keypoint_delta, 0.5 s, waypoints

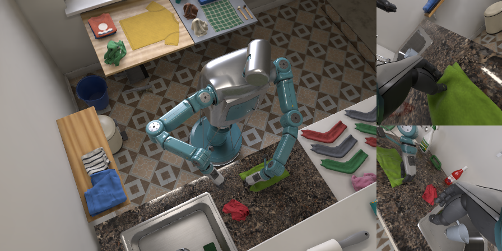R 179 1436 322, 1 100 0, 73 0 -68, 36, tips 15 21 125, 21 72 125, 4 73 125. L 399 1613 358, 5 100 2, 90 -5 43, 4, tips 15 -35 125, 22 -58 126, 4 -50 126. Base. Camera 2539, 3 92 40, 100 -3 0

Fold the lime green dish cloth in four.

R500500500504500496497500502t500500500i500500500m500501500 L502504501499500499507500503t504469487i498522491m501512495 B500500500
